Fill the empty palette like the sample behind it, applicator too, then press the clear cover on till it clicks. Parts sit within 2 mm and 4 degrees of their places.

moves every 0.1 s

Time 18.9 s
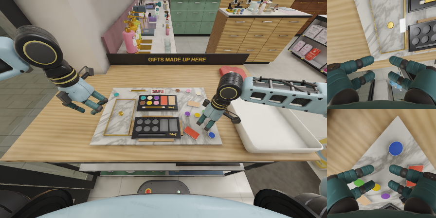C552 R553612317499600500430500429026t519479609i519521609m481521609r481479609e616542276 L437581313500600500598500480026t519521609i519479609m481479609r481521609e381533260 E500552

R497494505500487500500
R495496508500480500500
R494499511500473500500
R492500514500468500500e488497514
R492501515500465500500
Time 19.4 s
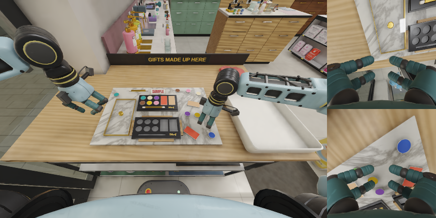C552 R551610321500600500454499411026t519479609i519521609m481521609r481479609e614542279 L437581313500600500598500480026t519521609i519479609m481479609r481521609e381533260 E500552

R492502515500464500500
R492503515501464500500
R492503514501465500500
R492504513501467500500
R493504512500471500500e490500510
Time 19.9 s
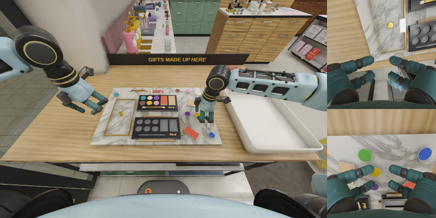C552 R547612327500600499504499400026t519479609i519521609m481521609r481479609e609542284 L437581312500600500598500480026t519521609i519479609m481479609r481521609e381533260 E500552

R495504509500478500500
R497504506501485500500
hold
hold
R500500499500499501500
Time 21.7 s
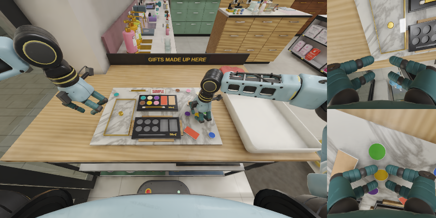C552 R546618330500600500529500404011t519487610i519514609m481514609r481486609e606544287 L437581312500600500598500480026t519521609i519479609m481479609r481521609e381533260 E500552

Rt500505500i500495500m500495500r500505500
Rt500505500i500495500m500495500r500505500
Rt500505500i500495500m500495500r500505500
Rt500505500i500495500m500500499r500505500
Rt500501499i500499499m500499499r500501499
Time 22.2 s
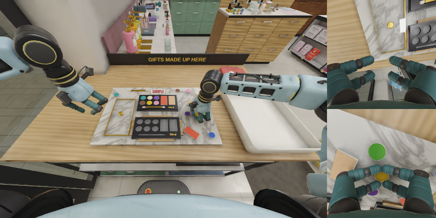C552 R545618331500600500529500404000t519493610i519508610m481510610r481491610e606544288 L437581312500600500598500480026t519521609i519479609m481479609r481521609e381533260 E500552

Ri500499499m500497498r500502498
R501498499i500499498
R501493499
R497483498500499500500t500501499
R491472496500498500500
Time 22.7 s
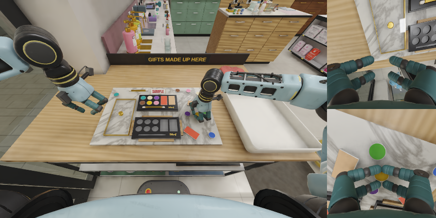C552 R545616330500600500529500404000t519493609i519508609m481510610r481491610e606543287 L437581312500600500598500480026t519521609i519479609m481479609r481521609e381533260 E500552

R478469492501495500500e490485506
R462473487502492501500e482485512
R450482482502489501500e473487518
R443490480502487502500e468492521
R441495479502486502500e463495522
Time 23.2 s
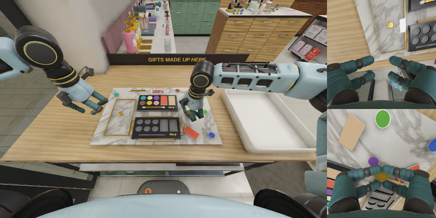C552 R530606326500600503540503408000t519493609i519508609m481510610r481491610e599538292 L437581312500600500598500480026t519521609i519479609m481479609r481521609e381533260 E500552

R441499479502486502500e462497521
R441501479502487502500e459499520
R441503479502487503500e454502519
R441505479502487503500e452504517
R441506479502486503500e451504514
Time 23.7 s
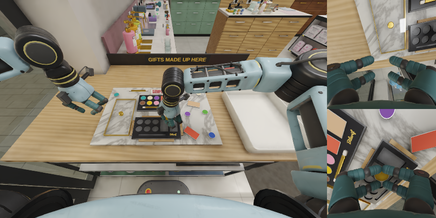C552 R505607317497600505557506418000t519493609i519508609m481510610r481491610e581538301 L437581312500600500598500480026t519521609i519479609m481479609r481521609e381533260 E500552

R444508481502487503500
R449510482502488503500
R460511486502491502500
R473511490502494502500
R486509494
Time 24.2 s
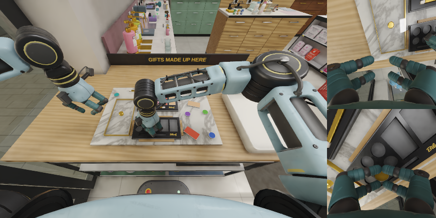C552 R485611311494600507569509428000t519493609i519508609m481510610r481491610e563540304 L437581312500600500598500480026t519521609i519479609m481479609r481521609e381533260 E500552

R495505497501498501500
hold
hold
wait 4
R501500499
hold
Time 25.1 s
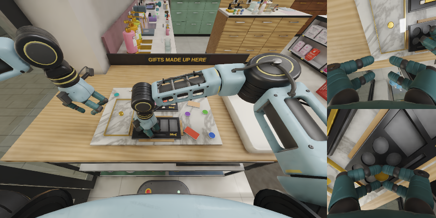C552 R483613310493599507570510430000t519493609i519508609m481510610r481491610e562541304 L437581312500600500598500480026t519521609i519479609m481479609r481521609e381533260 E500552

hold
R502500499
hold
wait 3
R500500500
R500502501
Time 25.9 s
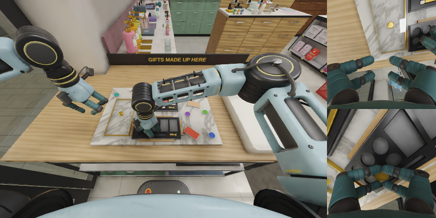C552 R483613310493599507570510430000t519493609i519508609m481510610r481491610e562541304 L437581312500600500598500480026t519521609i519479609m481479609r481521609e381533260 E500552

R500504502
R500505501500500501500
R501504500
R501503499499500499500
R501502499498500497500
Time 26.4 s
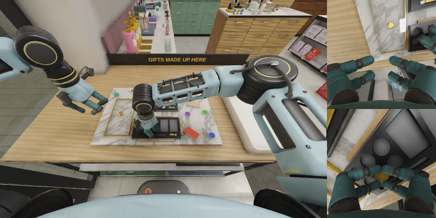C552 R483615311493600507571510430000t519493609i519508608m481510610r481491610e562542305 L437581312500600500598500480026t519521609i519479609m481479609r481521609e381533260 E500552

R501503499496500496500
R501502499495500496500
hold
R501500499
R501500500500500499500
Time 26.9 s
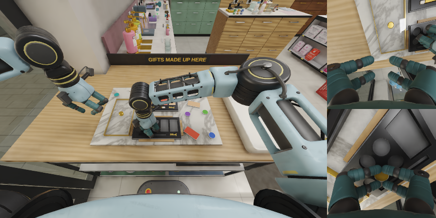C552 R483615311497600502571503429000t519493608i519508608m481510610r481491610e559544305 L437581312500600500598500480026t519521609i519479609m481479609r481521609e381533260 E500552

hold
hold
R501499499r500502498
R501498499t500498500i500502500m500500498r500500498
R501497499t500492501i500508501m500506499r500494499
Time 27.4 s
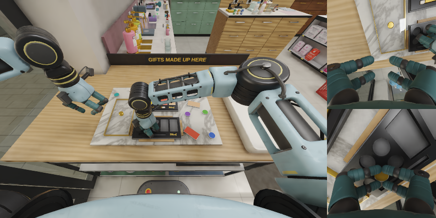C552 R483615311498600502571503429000t519492608i519508608m481510609r481491609e559544305 L437581312500600500598500480026t519521609i519479609m481479609r481521609e381533260 E500552

R501495499t500487501i500512501m500511500r500489500
R501491499t500488500i500511500r500489500
R503487499i500508500
R511482503i500504500m500504500r500496500e512488498
R522479508t500499500
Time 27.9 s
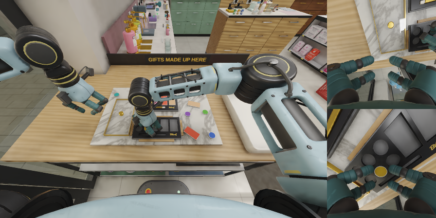C552 R485610312498600502571503429025t519479609i519521609m481520609r481479609e560541304 L437581312500600500598500480026t519521609i519479609m481479609r481521609e381533260 E500552

R536482514
R547488518499500499500
R554495521
R556499522e545500491
R556502522499500499500e543500489
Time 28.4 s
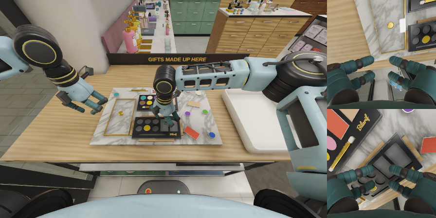C552 R504607320498600501571502429026t519479609i519521609m481521609r481479609e577539302 L437581312500600500598500480026t519521609i519479609m481479609r481521609e381533260 E500552

R556503522
R556505522499500499500
R555508521
R550510520
R544512517500500498500
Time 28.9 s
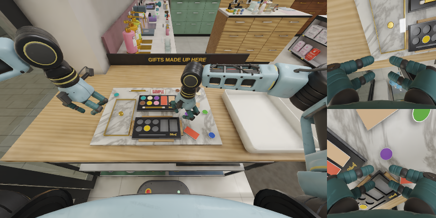C552 R527610329499600500571501429026t519479609i519521609m481521609r481479609e594542296 L437581312500600500598500480026t519521609i519479609m481479609r481521609e381533260 E500552

R531512512
R520511507e507503496
Re503500498
hold
R501500499
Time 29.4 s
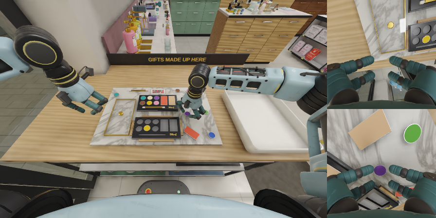C552 R534613332500600500571500430026t519479609i519521609m481521609r481479609e598543293 L437581312500600500598500480026t519521609i519479609m481479609r481521609e381533260 E500552

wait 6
R500499499
hold
hold
R499505500t500505500i500495500m500495500r500505500
R499510501
R499513501t500505500i500495500m500495500r500505500
R499512501t500505500i500495500m500495500r500505500
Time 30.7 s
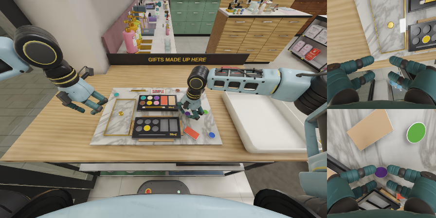C552 R533616332500600500571500429017t519484609i519517609m481517609r481483609e597544294 L437581312500600500598500480026t519521609i519479609m481479609r481521609e381533260 E500552

R499508499t500505500i500495500m500495500r500505500
R500505499500501501500t500505500i500495500m500495500r500505500
Rt500505500i500495500m500495500r500505500
Rt500505500i500495500m500495500r500505500
R501499499500500500500t500505500i500495500m500495500r500505500
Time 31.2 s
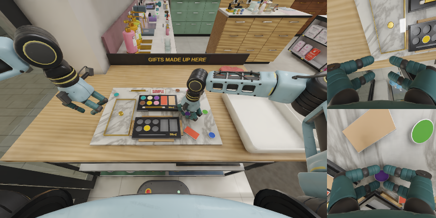C552 R533618332500600500570500429003t519491609i519510609m481511609r481490609e597545294 L437581312500600500598500480026t519521609i519479609m481479609r481521609e381533260 E500552

Rt500505500i500495500m500495500r500505500
R500500499t500502500i500497500m500499500r500501500
Rt500500499i500499499m500498498r500502498
R500498499
R500493499
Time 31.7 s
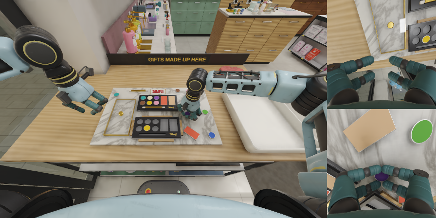C552 R533618332500600500570500429000t519493609i519508609m481509610r481491610e597545294 L437581312500600500598500480026t519521609i519479609m481479609r481521609e381533260 E500552

R498483498
R494472497
R482468493501500501500e491484503
R466472488502500502500
R453482484503500503500
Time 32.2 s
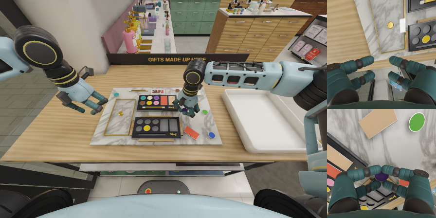C552 R525607330499600501570502429000t519493609i519508609m481509610r481491610e595540295 L437581312500600500598500480026t519521609i519479609m481479609r481521609e381533260 E500552

R445492482503500503500
R443499481503500503500
R442504480503500503500e460499515
R446508481503499503500e460501513
R451512483503499504500e461504511
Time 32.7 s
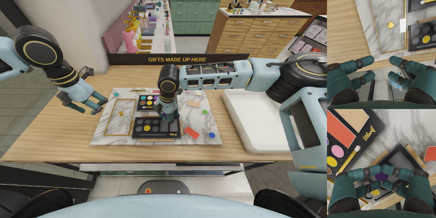C552 R502608323495600506571507430000t519493609i519508609m481509610r481491610e579539301 L437581312500600500598500480026t519521609i519479609m481479609r481521609e381533260 E500552

R462514487e469507508
R475514491
R488511495
hold
hold
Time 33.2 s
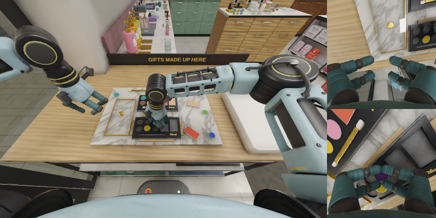C552 R493613320493600507571510430000t519493609i519508609m481509610r481491610e571542304 L437581312500600500598500480026t519521609i519479609m481479609r481521609e381533260 E500552

hold
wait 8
R501500500501501501500
R500502500
R500504501
R500504500
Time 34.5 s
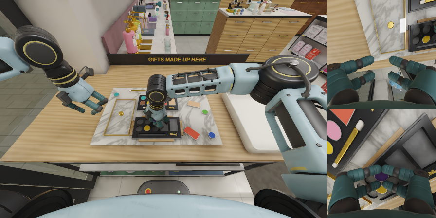C552 R493613321492599508570511429000t519493609i519508609m481509610r481491610e571542304 L437581312500600500598500480026t519521609i519479609m481479609r481521609e381533260 E500552

R500504499
R501503499499500499500
R501503499497500497500
R501502499496500495500
R501502499496500496500
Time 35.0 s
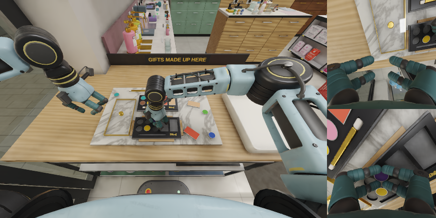C552 R493615321495600505570507429000t519492609i519507608m481509609r481491610e569543304 L437581312500600500598500480026t519521609i519479609m481479609r481521609e381533260 E500552

R501501499497500497500
hold
hold
hold
hold
R501499499t500497500i500503500m500502499r500499498
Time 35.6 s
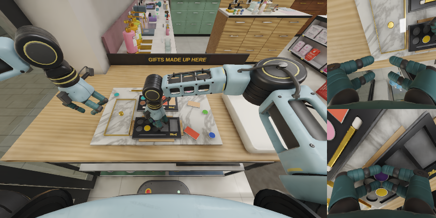C552 R493615321498600502570503429000t519492609i519507608m481509609r481491610e567544304 L437581312500600500598500480026t519521609i519479609m481479609r481521609e381533260 E500552

R501497499t500491500i500509501m500508500r500493499
R501495499t500487500i500513501m500511500r500489499
R502490499m500510500
R504486501i500507500r500493500
R513481509
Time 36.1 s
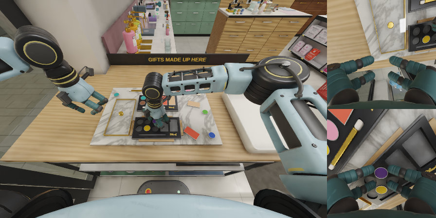C552 R493613321498600502570503429024t519480609i519519609m481520609r481480609e568542304 L437581312500600500598500480026t519521609i519479609m481479609r481521609e381533260 E500552

R525480519
R540484530e529493494
R550489537
R556495541499500499500
R557498543
